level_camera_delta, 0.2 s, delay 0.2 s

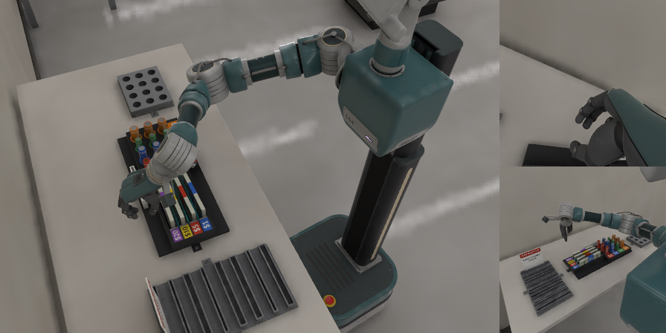R -246 1015 648, 2 100 1, -100 2 -7, 25, tips 14 27 124, 23 68 125, 6 67 125, -10 41 65, -21 39 60. Base. Camera 1179, 1 79 61, 100 -1 0

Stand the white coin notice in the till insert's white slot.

R521490396500484499501t500500500i500500500m500500500r500499501l500500500 B500500500
